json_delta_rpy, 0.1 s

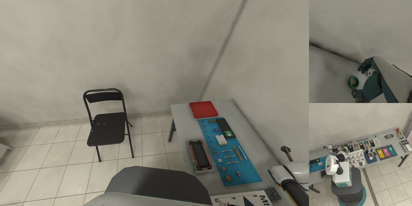R 227 -689 52, 1 0 -100, -6 -100 0, 51, tips 15 14 124, 24 80 125, 6 80 126, -10 40 66, -22 39 59. Base. Camera 67 1 783, 65 7 -76, 10 -99 0

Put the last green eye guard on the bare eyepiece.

{"arm": {"position": {"x": -2.0, "y": 0.8, "z": -7.0}, "grip": 0.52}}
